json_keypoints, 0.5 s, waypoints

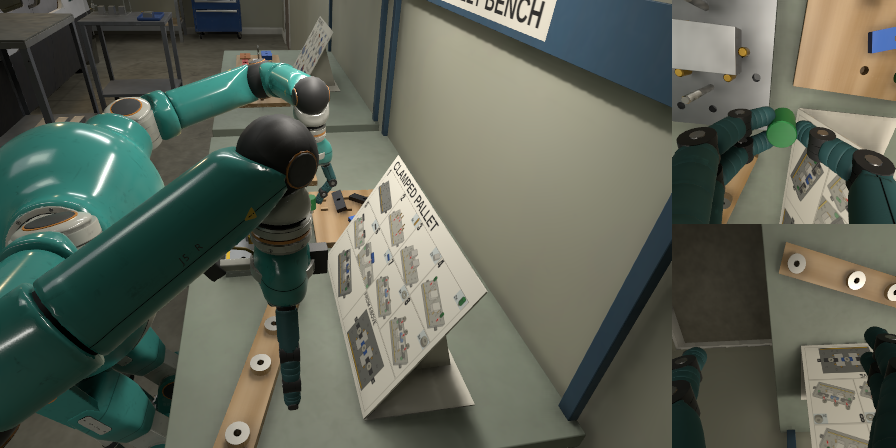R 362 -409 260, 0 0 -100, 0 100 0, 126, tips 0 -75 146, 12 74 147, -12 74 147. L 455 82 152, 1 1 -100, 100 6 1, 15, tips 0 17 145, 12 -15 147, -12 -15 147. Base. Camera 346 -761 663, 16 81 -56, 98 -17 3
{"right": {"points": [361.6, -408.7, 380.0, 361.8, -481.9, 260.1, 361.9, -335.8, 260.0], "thumb": [0.0, -74.9, 145.6], "index": [11.5, 73.7, 146.7], "middle": [-11.5, 73.7, 146.7]}, "left": {"points": [453.8, 80.8, 272.2, 471.8, 82.8, 152.4, 437.4, 80.9, 152.1], "thumb": [0.0, 16.7, 145.1], "index": [11.5, -15.3, 146.6], "middle": [-11.5, -14.6, 146.5]}, "base": [0.0, 0.0, 0.000]}

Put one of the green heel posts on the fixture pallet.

{"right": {"points": [361.4, -408.6, 380.3, 361.7, -481.8, 260.4, 361.8, -335.7, 260.2], "index": [11.5, 73.6, 146.8], "middle": [-11.5, 73.6, 146.8]}, "left": {"points": [348.4, 41.5, 226.7, 357.9, 39.9, 106.7, 338.3, 43.9, 106.7], "thumb": [0.0, 6.2, 141.1], "index": [11.5, -6.5, 143.6], "middle": [-11.5, -6.4, 143.6]}, "base": [-0.1, 0.1, 0.000]}
